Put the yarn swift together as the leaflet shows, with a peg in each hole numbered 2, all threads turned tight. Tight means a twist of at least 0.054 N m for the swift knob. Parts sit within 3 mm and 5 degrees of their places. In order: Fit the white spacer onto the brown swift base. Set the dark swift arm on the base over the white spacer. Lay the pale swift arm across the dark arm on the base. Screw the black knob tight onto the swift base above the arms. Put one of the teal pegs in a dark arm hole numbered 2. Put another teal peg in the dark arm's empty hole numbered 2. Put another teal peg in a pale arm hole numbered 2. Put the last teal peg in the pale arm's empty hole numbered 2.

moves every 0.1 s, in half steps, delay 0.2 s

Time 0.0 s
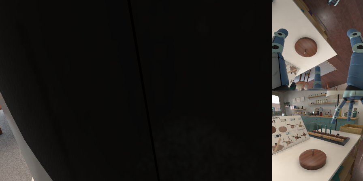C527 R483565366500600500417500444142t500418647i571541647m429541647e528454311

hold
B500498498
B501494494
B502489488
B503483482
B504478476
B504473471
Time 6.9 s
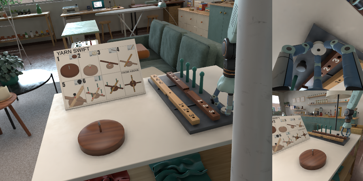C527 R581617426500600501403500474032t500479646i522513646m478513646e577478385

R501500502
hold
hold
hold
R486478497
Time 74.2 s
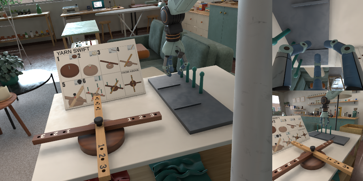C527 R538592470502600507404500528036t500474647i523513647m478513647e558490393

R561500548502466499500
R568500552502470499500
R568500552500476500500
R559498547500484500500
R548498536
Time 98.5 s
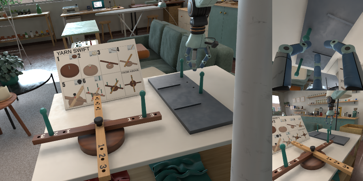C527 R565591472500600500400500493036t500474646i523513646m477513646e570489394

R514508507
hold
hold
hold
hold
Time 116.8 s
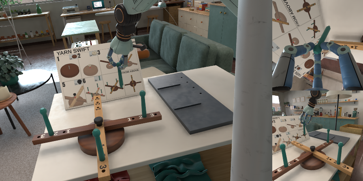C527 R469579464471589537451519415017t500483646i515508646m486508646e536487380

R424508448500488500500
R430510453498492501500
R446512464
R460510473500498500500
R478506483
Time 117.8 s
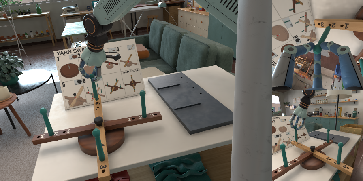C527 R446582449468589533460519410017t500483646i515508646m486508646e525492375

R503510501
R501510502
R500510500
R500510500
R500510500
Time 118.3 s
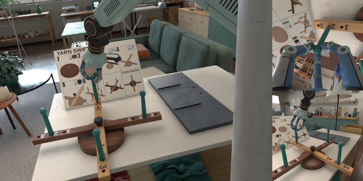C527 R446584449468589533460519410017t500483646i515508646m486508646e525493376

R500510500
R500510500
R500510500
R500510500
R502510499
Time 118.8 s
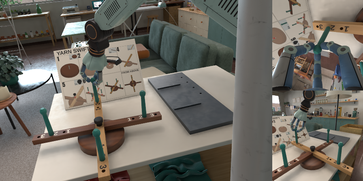C527 R446587449468589533460519410017t500483646i515508646m486508646e524494376

R502506499
R500502500
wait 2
R500500500t500506497i493496496m507496496
Rt500499500i499500500m501500500
Rt500498500i502501500m498501500
Rt500496500i504502500m497502500
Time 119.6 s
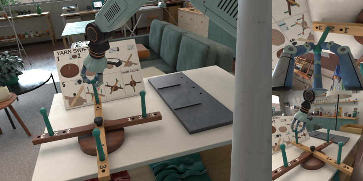C527 R446589449468589533460519410020t500482646i515509646m485508646e524494377

Rt500491500i508505500m491505500
Ri508504500m491505500
Rm494504500
hold
R505486496t500495500i504503500m496503500
R513462486
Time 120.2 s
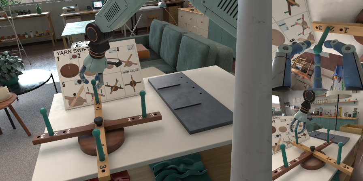C527 R446589449468589533460519410039t500473646i524513646m476514646e524494377

R524444479495506498500
R530442479487514495500
R534452477483522490500
R541466474480526489500
R547478472477526488500
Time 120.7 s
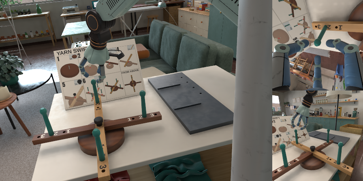C527 R452577444473591530454515412048t500468646i527516646m473516646e529485372

R550486470476526489500
R550490468476526489500
R550494468477526488500
R550496470480522489500
R547496472486516493500
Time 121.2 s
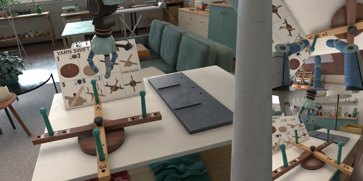C527 R465572435487598515435503424048t500468646i527516646m472516646e533481371

R533498480494508496500
R514498492497502497500
hold
hold
R500502500
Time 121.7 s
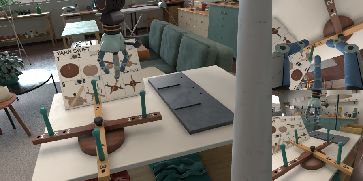C527 R474571430493599507428500431048t500468646i527516646m472516646e536478369

hold
hold
hold
hold
hold
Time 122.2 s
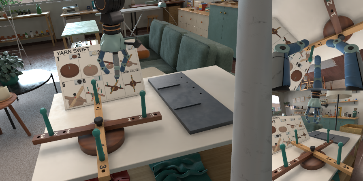C527 R474572430493600507428500431048t500468646i527516646m472516646e536478369

hold
hold
hold
hold
hold
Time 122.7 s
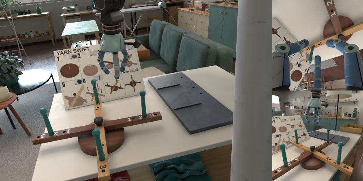C527 R474572430493600507428500431048t500468646i527516646m472516646e536478369

done
